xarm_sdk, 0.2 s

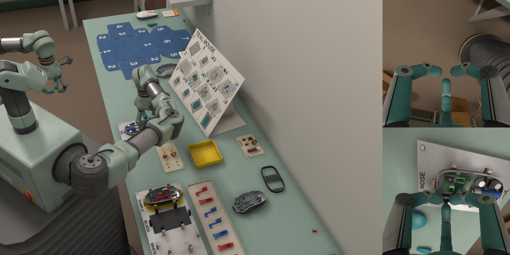R 544 38 26, -2 1 -100, -57 82 2, 12, tips 0 -16 133, 12 8 133, -10 5 131. L 372 383 133, 0 0 -100, 28 -96 0, 18, tips 0 17 133, 14 -9 133, -15 -9 132. Base. Camera -339 -817 1175, 59 41 -70, 59 -81 1
right.set_servo_cartesian([544.1, 37.6, 25.7, 179.0, -0.4, -145.0])
right.set_gripper_position(69)
right.move_thumb(0.0, -15.6, 132.7)
right.move_index(12.3, 7.8, 132.6)
right.move_middle(-9.8, 5.5, 130.5)
left.set_servo_cartesian([371.8, 382.7, 132.9, 179.8, -0.2, 16.3])
left.set_gripper_position(107)
left.move_thumb(0.0, 17.1, 132.5)
left.move_index(14.5, -8.5, 132.9)
left.move_middle(-14.8, -8.5, 132.4)
base.move(0.0, 0.0, 0.0)

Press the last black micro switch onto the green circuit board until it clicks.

right.set_servo_cartesian([542.4, 34.1, 28.2, 179.0, -0.4, -145.0])
right.set_gripper_position(86)
right.move_thumb(0.0, -17.6, 132.7)
right.move_index(13.3, 8.8, 132.6)
right.move_middle(-11.8, 6.5, 130.5)
left.set_servo_cartesian([372.0, 382.7, 132.7, 179.9, -0.2, 16.3])
left.set_gripper_position(110)
left.move_thumb(0.0, 16.9, 132.7)
left.move_index(15.1, -8.7, 132.8)
left.move_middle(-15.0, -8.6, 132.6)
base.move(0.0, -0.1, 0.0)
